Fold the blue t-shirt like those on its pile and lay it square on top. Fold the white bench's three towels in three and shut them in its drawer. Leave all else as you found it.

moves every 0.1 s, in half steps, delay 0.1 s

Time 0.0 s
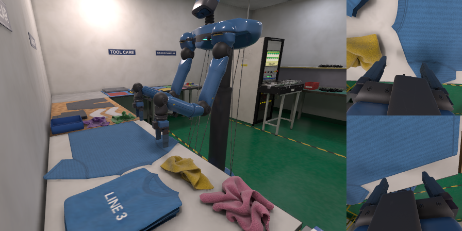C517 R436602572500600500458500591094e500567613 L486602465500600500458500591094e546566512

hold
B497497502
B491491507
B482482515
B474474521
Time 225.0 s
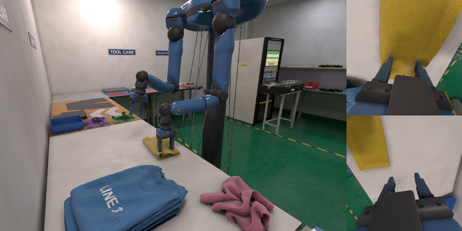C517 R442574507478596485420473447055e499542578 L490618473499600499587501550062e566543497

L500506500
hold
hold
R500500500
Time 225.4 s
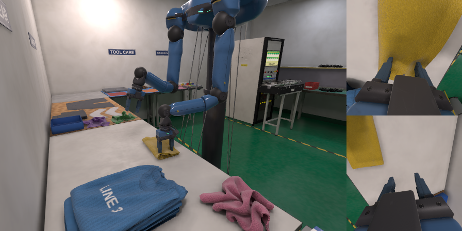C517 R438570507475595483421469447055e498542577 L490619473500600500587500550062e565543497

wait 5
B500501500
B500503500
B500504500
B500505500
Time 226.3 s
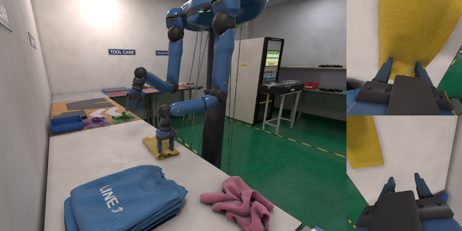C517 R438570507475595483421469447055e498542576 L490619473500600500587500550062e565543496

B500505500
B500506500
B500507500
B500508500
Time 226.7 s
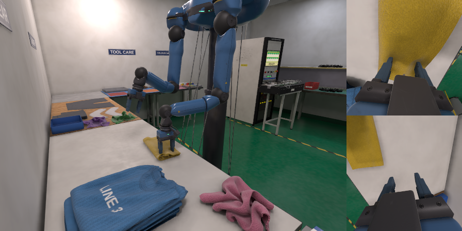C517 R440570505475595483421469447055e499542574 L491619471500600500587500550062e566543494

B500509500
B500509501
B500510501
B500510500
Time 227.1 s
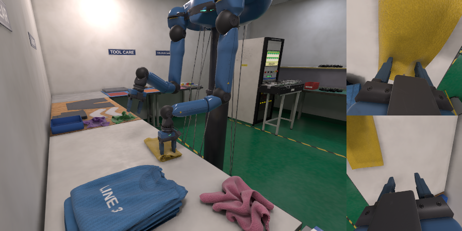C517 R442570501475595483421469447055e501542571 L494619468500600500587500550062e568543491

B500510500
B500510500
B500510500
B500510500
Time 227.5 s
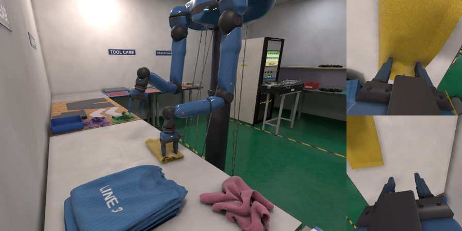C517 R444570497475595483421469447055e504542567 L496619464500600500587500550062e571543487

B500510500
B500510500
B500510500
B500509500
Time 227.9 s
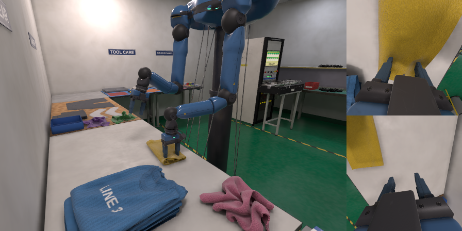C517 R447570494475595483421469447055e506542563 L499619460500600500587500550062e573543484

B500509500
B500508500
B500507500
B500506500
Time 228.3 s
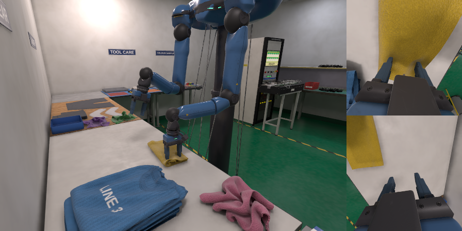C517 R449570490475595483421469447055e509542560 L501619457500600500587500550062e576543480

B500506500
B500505500
B500503500
B500502501
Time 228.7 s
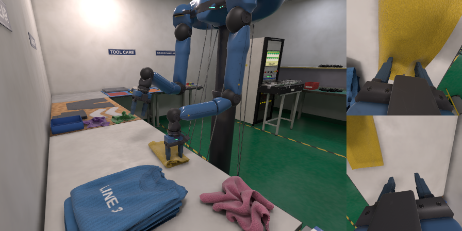C517 R450570488475595483421469447055e510542558 L502619455500600500587500550062e577543478

B500502501
hold
B500502499
B500504500
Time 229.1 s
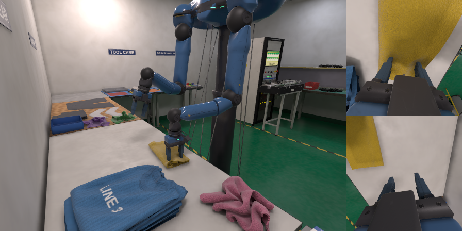C517 R451570487475595483421469447055e510542557 L503619454500600500587500550062e578543477

B500507500
B500506500
B500503500
hold
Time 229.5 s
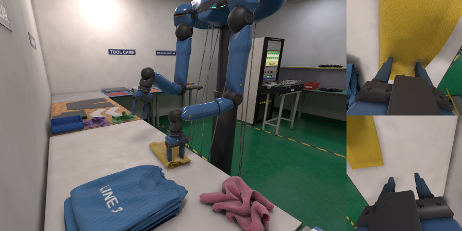C517 R452570486475595483421469447055e512542555 L504619452500600500587500550062e579543475

B500500500
B500501500
hold
B500502500
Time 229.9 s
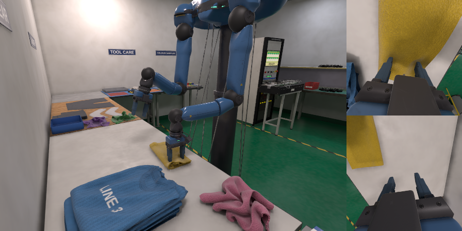C517 R452570485475595483421469447055e512542555 L504619452500600499587500550062e579543475

hold
B500502500
B500503500
B500503500
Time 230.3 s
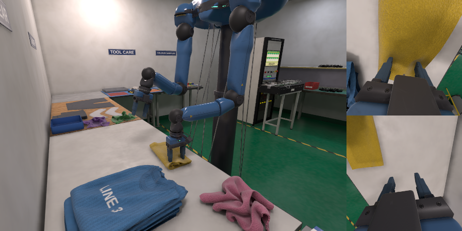C517 R453570484475595483421469447055e512542554 L505619451500600500587500550062e579543475

B500503500
B500503500
B500504500
B500504500
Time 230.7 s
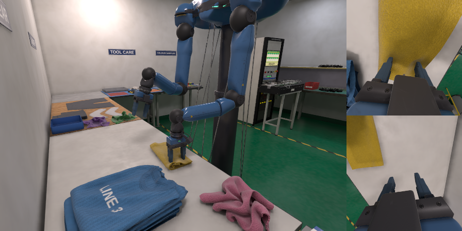C517 R453570484475595483421469447055e513542553 L505619450500600500587500550062e580543473

B500504500
B500505500
B500505500
B500505500
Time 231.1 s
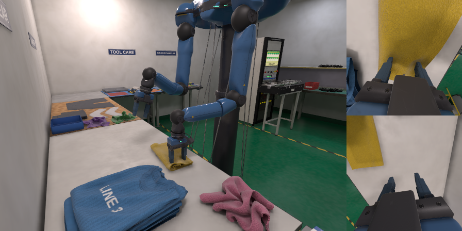C517 R455570482475595483421469447055e514542552 L507619448500600500587500550062e581543472

B500505500
B500505500
B500505500
B500505500
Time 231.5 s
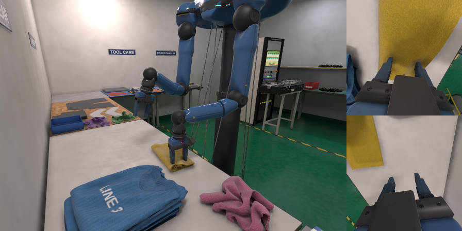C517 R456570480475595483421469447055e515542550 L508619446500600500587500550062e582543470

B500505500
B500505500
B500505500
B500505500
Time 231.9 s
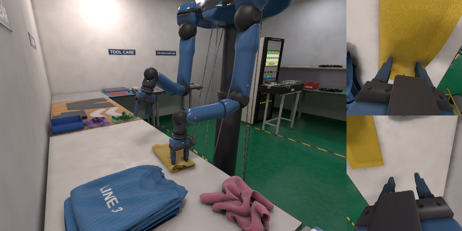C517 R457570478475595483421469447055e517542548 L509619445500600500587500550062e584543468

B500506500
B500506500
B500505500
B500504501
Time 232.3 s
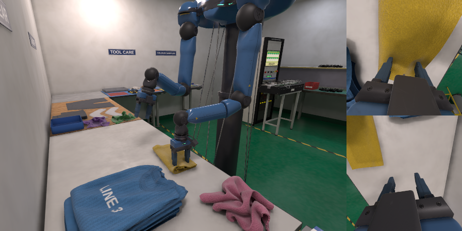C517 R458570476475595483421469447055e518542546 L510619443500600500587500550062e585543466

B500505501
B500505500
B500504499
B500504500
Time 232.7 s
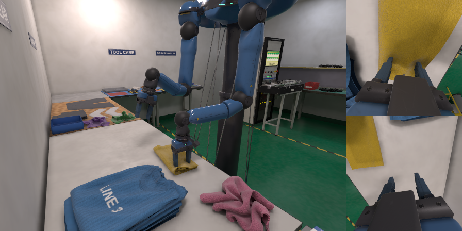C517 R460570474475595483421469447055e519542544 L512619441500600500587500550062e586543464

B500504500
B500504500
B500504500
B500504500
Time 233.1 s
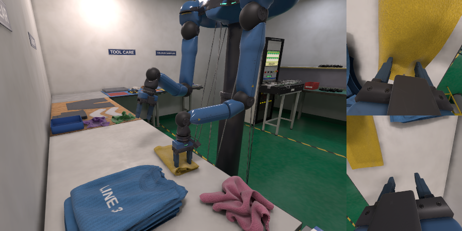C517 R461570473475595483421469447055e520542543 L513619439500600500587500550062e587543463

B500503500
B500502500
B500502500
B500502500
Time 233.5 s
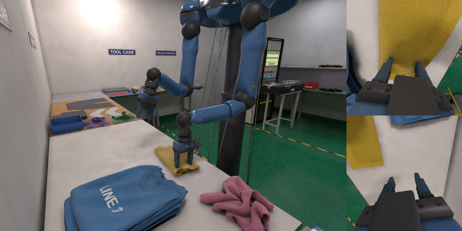C517 R462570471475595483421469447055e521542541 L514619438500600500587500550062e588543462

B500502500
hold
B500501500
hold
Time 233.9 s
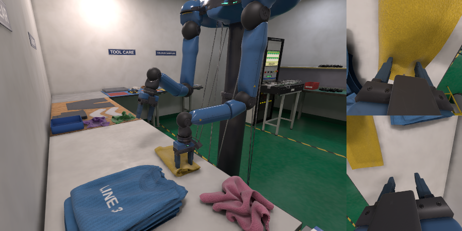C517 R462570471475595483421469447055e521542541 L514619437500600500587500550062e589543461

hold
B500501500
B500502500
B500503500
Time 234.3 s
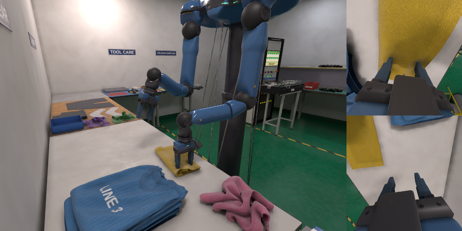C517 R462570471475595483421469447055e522542541 L514619437500600500587500550062e589543461

B500504500
B500506501
B500507501
B500507500
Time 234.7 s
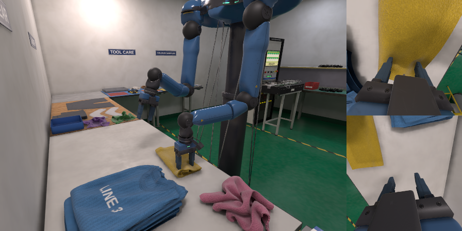C517 R463570469475595483421469447055e523542539 L515619435500600500587500550062e590543459

B500508500
B500509500
B500510500
B500510500
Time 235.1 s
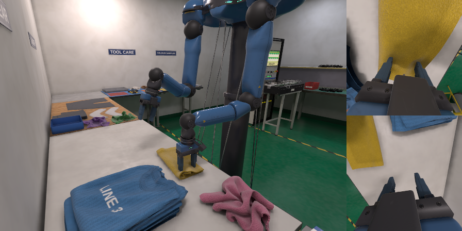C517 R465570466475595483421469447055e525542536 L517619432500600500587500550062e592543456

B500510500
B500510500
B500510500
B500509500
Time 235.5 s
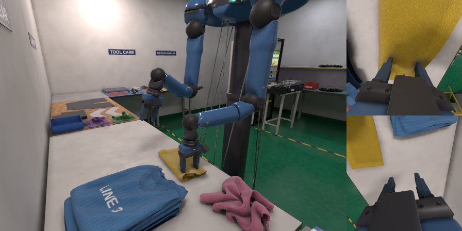C517 R468570462475595483421469447055e527542532 L520619428500600500587500550062e594543452

B500509500
B500508500
B500508500
B500507500
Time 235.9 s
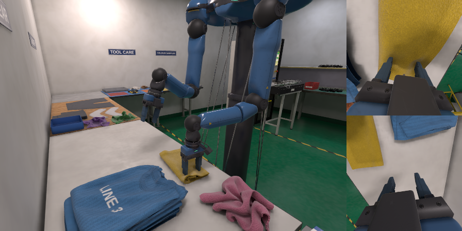C517 R470570459475595483421469447055e529542529 L522619425500600500587500550062e597543449

B500505500
B500504500
hold
B500502500
